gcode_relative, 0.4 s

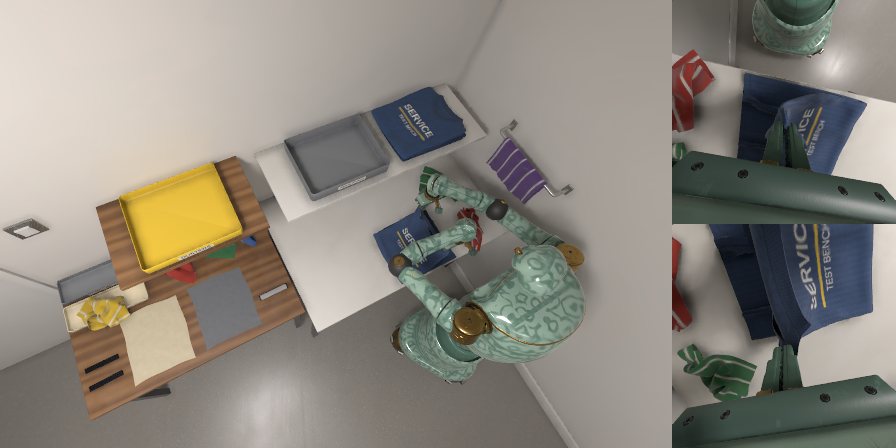R 583 -16 924, 0 1 -100, 7 100 1, 2. L 371 6 921, 1 0 -100, 7 100 0, 6. Base. Camera 225 780 2344, 31 -26 -92, -50 -86 7

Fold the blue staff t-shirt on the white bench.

T1 G91 G1 X0.3 Y0.6 Z0.0
T2 G91 G1 X0.0 Y0.1 Z0.3 A0.0 B0.0 C0.0 S7.5
M100 (base) 0.1 -1.1 -0.1
